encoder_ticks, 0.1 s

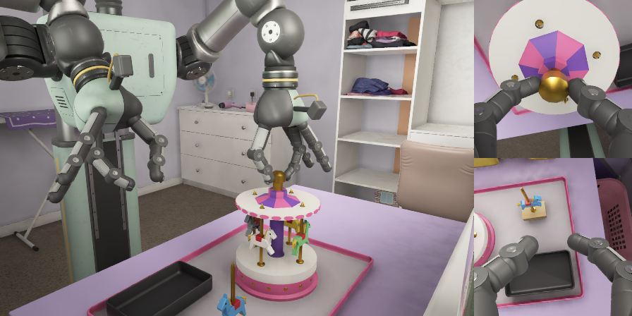R joints 116 53 -105 135 -74 -24 -103, 542 -208 245, 64 4 -77, 6 -100 -1, 26, tips 0 -23 145, 23 101 131, 0 21 147, -23 101 131. L joints 122 6 -126 84 -61 34 -117, 584 37 207, 2 0 -100, -24 -97 -1, 21, tips 0 21 144, 23 -93 137, 0 -18 146, -23 -92 138. Torso joints 654. Camera 950 -428 373, -69 68 -23, 70 71 0
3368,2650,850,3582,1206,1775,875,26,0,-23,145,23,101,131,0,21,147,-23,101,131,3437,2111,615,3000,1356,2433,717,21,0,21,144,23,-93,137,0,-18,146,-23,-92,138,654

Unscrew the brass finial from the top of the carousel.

3368,2650,850,3582,1206,1775,874,26,0,-23,145,23,103,128,0,21,147,-23,103,128,3403,2122,669,2983,1287,2401,991,7,0,1,136,23,-87,141,0,11,132,-23,-89,140,654
